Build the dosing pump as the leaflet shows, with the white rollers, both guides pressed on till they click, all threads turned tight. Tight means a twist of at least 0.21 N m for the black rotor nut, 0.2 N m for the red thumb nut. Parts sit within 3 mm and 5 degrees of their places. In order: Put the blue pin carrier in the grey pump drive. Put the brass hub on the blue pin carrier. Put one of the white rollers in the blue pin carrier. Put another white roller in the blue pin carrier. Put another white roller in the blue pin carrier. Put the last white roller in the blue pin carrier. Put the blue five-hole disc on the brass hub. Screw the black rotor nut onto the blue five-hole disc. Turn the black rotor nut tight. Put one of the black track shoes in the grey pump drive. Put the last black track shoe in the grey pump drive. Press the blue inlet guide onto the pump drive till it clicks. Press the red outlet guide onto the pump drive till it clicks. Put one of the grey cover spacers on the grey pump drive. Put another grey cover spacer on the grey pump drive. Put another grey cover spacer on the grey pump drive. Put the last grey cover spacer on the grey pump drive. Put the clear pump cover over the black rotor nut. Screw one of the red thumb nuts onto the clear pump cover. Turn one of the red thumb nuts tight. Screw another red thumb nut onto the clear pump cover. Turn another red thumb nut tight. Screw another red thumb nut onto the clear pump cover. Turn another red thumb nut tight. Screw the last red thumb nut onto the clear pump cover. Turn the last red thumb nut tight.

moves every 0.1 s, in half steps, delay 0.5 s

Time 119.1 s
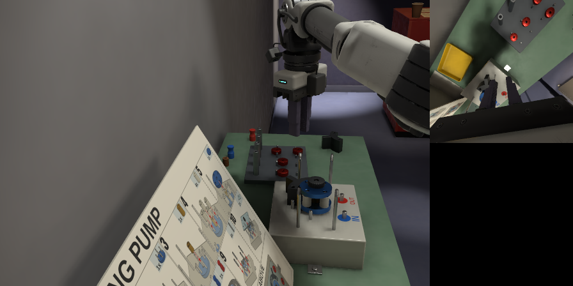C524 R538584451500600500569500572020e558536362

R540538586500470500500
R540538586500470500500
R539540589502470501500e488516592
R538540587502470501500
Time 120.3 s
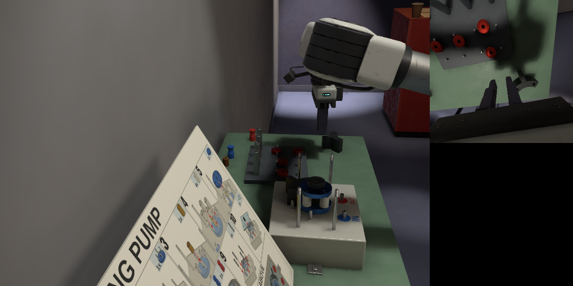C524 R564609507500600499509501600020e546538419

hold
R500500500
R500506500
R500516500
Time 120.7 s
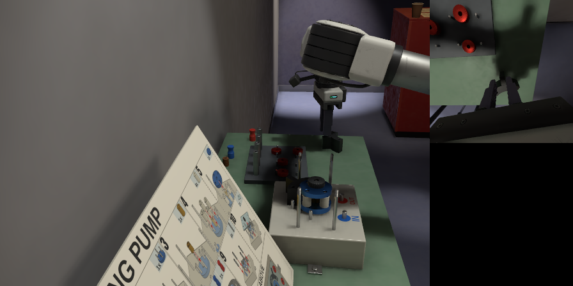C524 R568613517500600500497500600020e548540430

R502524501
R502528501
R500526500
R500522500
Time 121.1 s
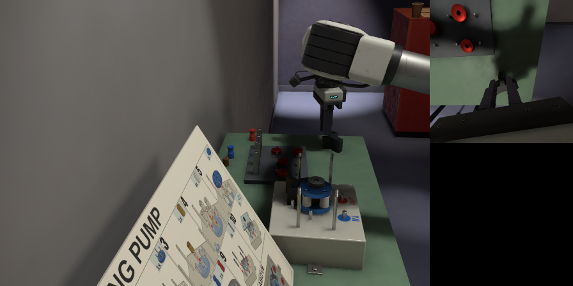C524 R568613517500600500497500600020e548540430

R500514500
hold
hold
hold
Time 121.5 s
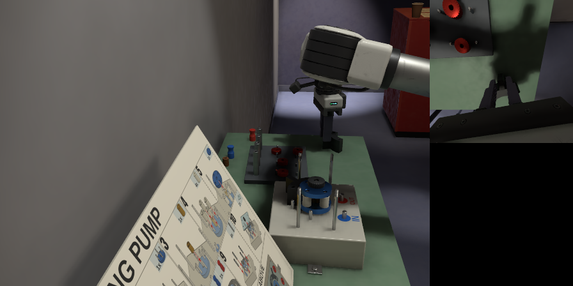C524 R569619517500600500497500600020e548542431

R500500500499500498479
hold
R500500500500500500500
hold
hold
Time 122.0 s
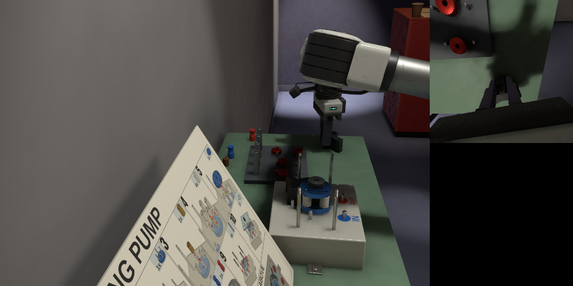C524 R569621517500600500497500600020e547544431

hold
R499488496
R496466493500498500500
R489448476500494500500
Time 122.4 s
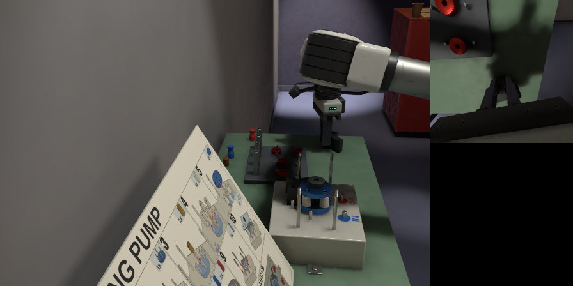C524 R569621517500600500497500600012e547544431

R481438453500490500500
R472440429499488498500
R465444416499488498500
R463448411500488500500e500476401
